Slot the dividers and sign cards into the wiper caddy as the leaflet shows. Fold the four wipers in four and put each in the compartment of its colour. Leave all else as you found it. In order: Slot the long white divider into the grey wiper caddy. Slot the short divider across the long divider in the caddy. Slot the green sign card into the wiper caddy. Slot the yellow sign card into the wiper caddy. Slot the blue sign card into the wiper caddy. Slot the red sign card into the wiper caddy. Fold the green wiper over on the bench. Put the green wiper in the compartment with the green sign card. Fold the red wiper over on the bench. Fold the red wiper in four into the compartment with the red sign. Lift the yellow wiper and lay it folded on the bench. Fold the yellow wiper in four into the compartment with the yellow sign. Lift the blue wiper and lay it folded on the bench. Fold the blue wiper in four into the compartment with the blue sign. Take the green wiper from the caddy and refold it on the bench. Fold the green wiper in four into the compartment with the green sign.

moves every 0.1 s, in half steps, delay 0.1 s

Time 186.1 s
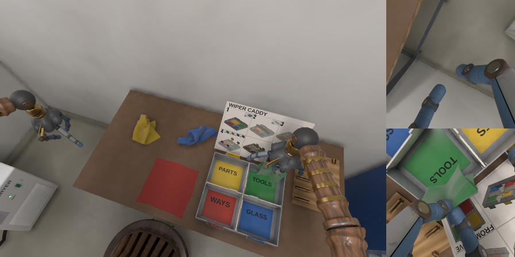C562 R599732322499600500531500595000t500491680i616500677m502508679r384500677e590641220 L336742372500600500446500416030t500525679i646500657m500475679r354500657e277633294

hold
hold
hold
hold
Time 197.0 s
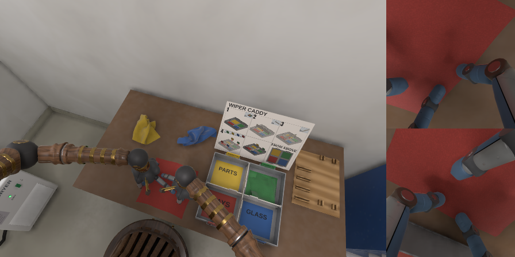C562 R498770301500600500553500585031t500475679i646500657m500525679r354500658e559683218 L450770320500600500446500416032t500526679i646500657m500474679r354500657e348681316

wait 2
R500500498 L498500499
R500504498 L498502499
R500506498 L499504496
R498506499 L499506496
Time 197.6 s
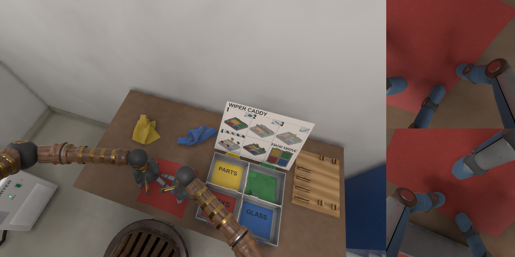C562 R498771301500600500553500585031t500475679i646500657m500525679r354500658e559683218 L450771319500600500446500416032t500526679i646500657m500474679r354500657e348682316

R498506499502502500500 L499506496
R500506498 L499504496
R500506498 L497504497
R498504499
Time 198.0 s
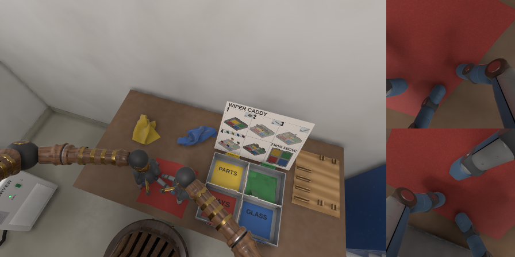C562 R498772301500600500554500584031t500475679i646500657m500525679r354500658e558684218 L450772319500600500446500416032t500525679i646500657m500474679r354500657e348682316

R498502499 L498502499
hold
Rt500499500m501501500
hold
Lt500501501
Rt500502500m500498500 Lt500498501m500502501
Rt500504500m500496500 Lt500496500m500504500
Lt500495500m500505500
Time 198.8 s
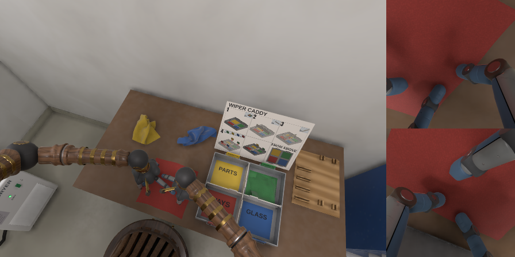C562 R498773301500600500554500584029t500476678i646500657m500524678r354500658e558684218 L450772319500600500446500416029t500524679i646500657m500475679r354500657e348682316

Rt500504500m500496500 Lt500495500m500505500
Rt500504501m500496501 Lt500496500m500504500
Rt500504501m500496501 Lt500495500m500504500
Rt500504500m500496500 Lt500495500m500504500
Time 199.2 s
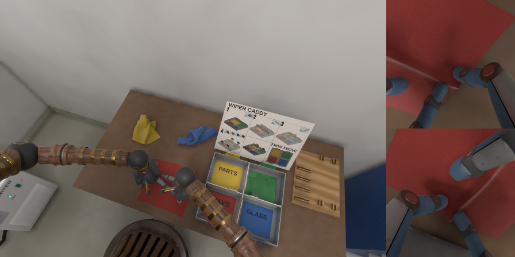C562 R498772301500600500554500584018t500482679i646500657m500519679r354500658e558684218 L450772319500600500446500416017t500518679i646500657m500481678r354500657e348682316

Rt500505500m500495500 Lt500496500m500504500
Rt500505500m500495500 Lt500496500m500504500
Rt500505500m500495500 Lt500496500m500504500
Rt500505500m500495500 Lt500496500m500504500
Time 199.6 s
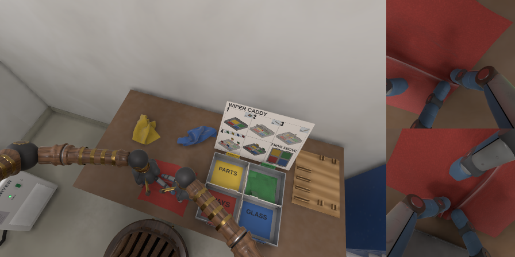C562 R498772301500600500554500584006t500488679i646500657m500513679r354500658e558684218 L450772319500600500446500416006t500512678i646500657m500486678r354500657e348682316

Rt500505500m500495500 Lt500496501m500504501
Rt500505500m500495500 Lt500496500m500504500
Rt500505500m500494502 Lt500495500m500505500
Rt500506500m500494501 Lt500493500m500507501
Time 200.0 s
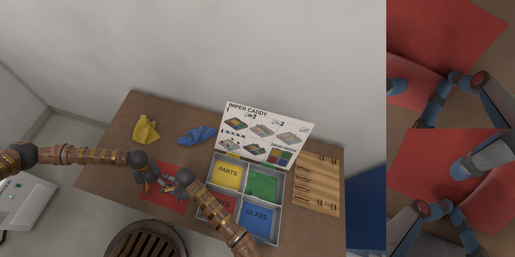C562 R498772301500600500554500584000t500492680i646500657m500509680r354500658e558683218 L450772319500600500446500416000t500508680i646500657m500490679r354500657e348682316

Rt500513493i497500503m500483489r503500502 Lt500491496i499500501m500510494r501500501
Rt500525483i495500505m500465476r507500506 Lt500478487i494500505m500528481r507500506
Rt500534474i492500506m500453462r508500506 Lt500467478i493500506m500542466
Rt500533476i492500506r508500506 Lt500466476i492500506m500545463r508500506
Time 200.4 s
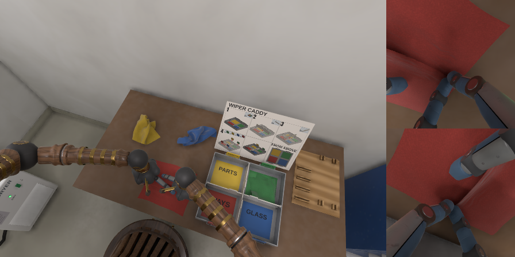C562 R498772301500600501554499584000t500494680i643500660m500506681r359500661e558683218 L451772319500600500446500416000t500505680i643500660m500492680r357500660e348682316

Ri492500506r508500506 L497506497i492500506r508500506
Ri492500505r508500505 Li492500506r508500506
R497504497i492500505r508500505 L498504499i492500505r508500505
R497498497i492500505r508500505 L498498499i492500505r508500505
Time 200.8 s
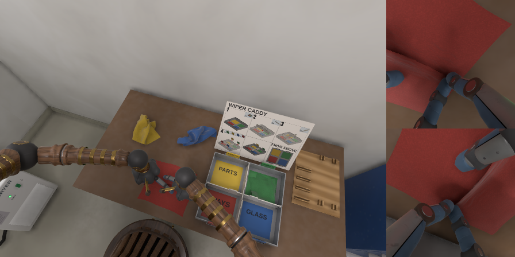C562 R498772301500600501554499584000t500494680i632500668m500506681r369500668e558683218 L451772319500600500446500416000t500504680i633500667m500491680r367500668e348682316

R499490496i492500505r508500505 L498490499i492500505r508500505
R500480498i492500505r508500504 L500480498i492500505r508500505e502490510
R498470499i491500504r509500504 L500470498i491500505r509500505
R498466499i492500504r507500504 L498466499
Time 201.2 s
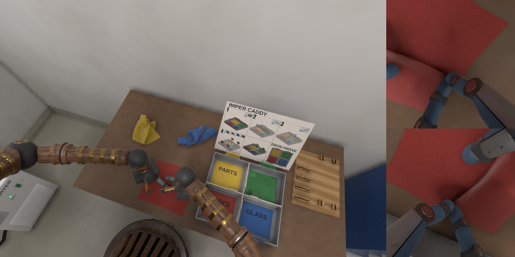C562 R498769301500600500554500584000t500494680i623500674m500506682r379500674e559683218 L451769319500600500446500416000t500504680i624500674m500492680r377500674e347680317

R500466498i494500503 L498466499
R500466498 L500466498t500500499i499500500m500503498r501500500
R500468498t500501498i507500497m500500497r493500496 L500468498t500502499i511500493r488500493
R498468499i517500490r483500490e509492510 L498468499i518500489r481500489
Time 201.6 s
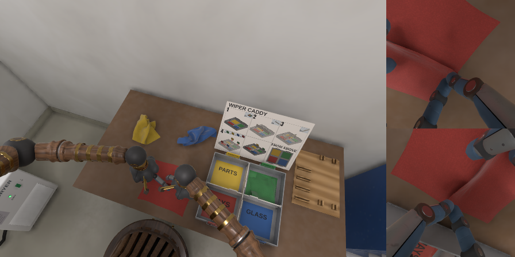C562 R498761301500600501554499584000t500494680i616500677m500506682r384500677e561681218 L450761319500600500446500416000t500506681i619500676m500491681r382500676e347679318

R496468499t500500498i521500487r479500487 L498468499i520500487r480500487
R494468499t500510494i508500496m500485490r492500496 L495468497t500490494i504500498m500514492r497500498
R491470496t500513492i492500505m500480487r508500505 L488470494t500490494i492500505m500514492r508500505
R484472493t500510494i492500505m500484490r508500505 L482472494t500493496i492500505m500510495r508500505
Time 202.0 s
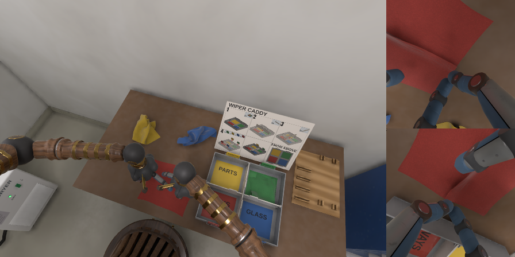C562 R498754301500600500554500584000t500493679i634500667m500508680r366500667e562680219 L450754319500600500446500416000t500507680i635500666m500492680r365500666e345678319

R480476492t500503498i492500505m500494496r508500505 L479476490t500498498i492500505m500504497r508500505e485488506
R475478491t500502499i493500504m500495497r507500504 L475480489i499500501m500504498r502500501
R473482490t500502498i498500501r503500501 L471484490i505500497r495500497
R471486490t500502498i503500498r497500498 L471486488t500496498i507500496m500506497
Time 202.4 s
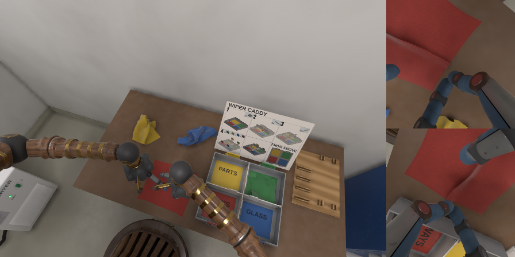C562 R493749299500600500554500584000t500493679i622500674m500509680r378500674e561681220 L445749317500600500446500416000t500508679i628500671m500492680r373500671e340675320

R469486491i507500496m500495497r493500496 L471486488i504500497
R471486490i507500496r493500496 L471486488i501500499m500505497r499500499
R471486490r495500497 L471488488t500497498
R471488488i503500498 L471488488i501500499m500504497r499500499
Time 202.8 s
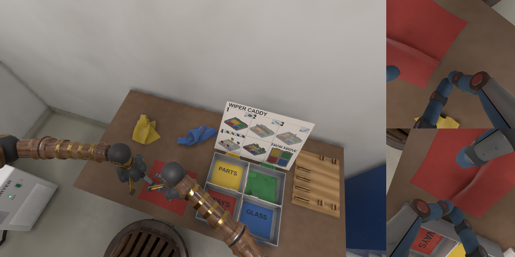C562 R487746297500600500554500584000t500492678i629500670m500508679r372500670e558683222 L439746315500600500446500416000t500508680i632500668m500492680r368500668e333674318

R471488488t500502498 L471486490i501500500m500505497
R471486490r499500499 L471486488t500497498i500500501r500500501
R471486490m500496497 L471486488i499500501r501500501
R471486490t500502499 L473486488t500497498m500504497
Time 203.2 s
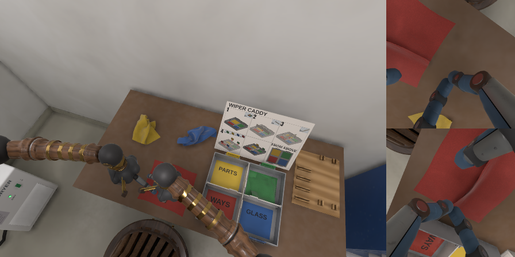C562 R480743295500600500554500584000t500492678i631500669m500508679r370500669e555685224 L432743312500600500446500416000t500508679i634500667m500492679r366500667e327672317

R473488490r499500500 L475488489i500500499r500500499
R477490491 L477490491i499500500r501500500
R484492493 L484494492
R491496496 L490496494
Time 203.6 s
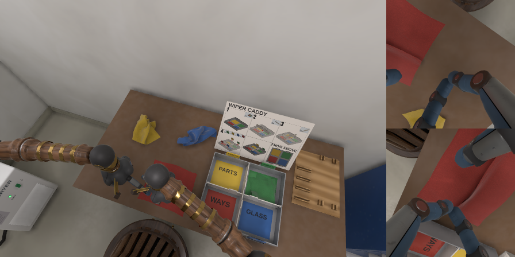C562 R475741293500600500554500584000t500492678i631500669m500508679r368500669e552687226 L427741311500600500446500416000t500508679i632500668m500492679r368500668e322670315

hold
R500498498 Lt500498498
hold
Lm500504498
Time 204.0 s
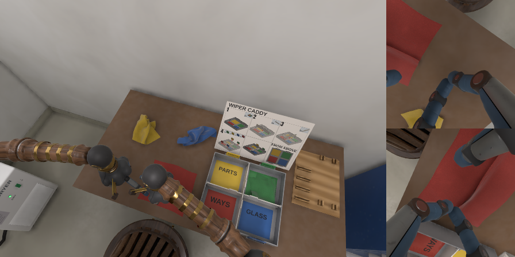C562 R474741293500600500554500584000t500492678i631500669m500508679r368500669e552687226 L426741310500600500446500416000t500508678i631500668m500492678r369500668e322670315

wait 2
R501500498
hold
R501500498m500497498
Lm500503498
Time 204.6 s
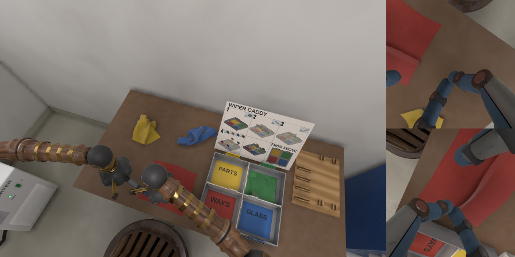C562 R474741293500600500554500584000t500492678i631500669m500509678r368500669e552687226 L426741310500600500446500416000t500508678i631500668m500492678r369500668e322670315

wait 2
R506502499t500499499i502500499m500498498r499500499 L506502499t500500499i501500499m500501499r499500499
R515504501t500491500i507500495m500507500r493500495 L515506501t500508500i507500496m500493500r493500496
R528510506t500483501i513500490m500516501r488500490 L526514506t500517501i511500493m500483501r489500493
R542514511t500483501i513500490m500519501r487500490 L535520510t500517501i512500491m500481501r488500491
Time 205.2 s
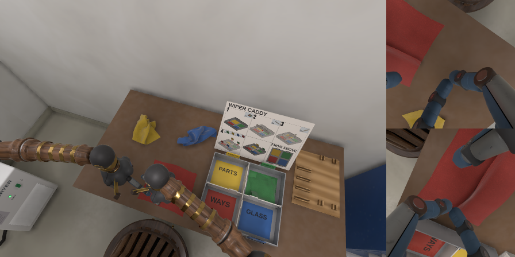C562 R478742294500600500554500584011t500483678i637500665m500514678r362500664e554686225 L429743311500600500446500416011t500516678i639500664m500486678r361500664e326671316

R553518514m500513501 L544524514m500486501e546514514
R557522515 L551528515502500500500t500503500m500494501r496500496e553514514
R559522515t500500501m500501500 L553528514
R557526513 L551530515m500501500r498500498
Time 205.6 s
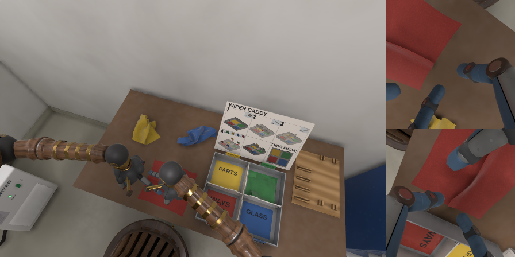C562 R490747298500600500554500584034t500473679i646500657m500527679r354500657e560682221 L440749315499600500446499416034t500527679i646500658m500473679r357500660e337675319

R544538510t500501500 L546534514t500499500r496500496
R528550506e507494494 L540542511
R513558501t500501500 L527550508
R502562500m500499500 L513556503r497500497
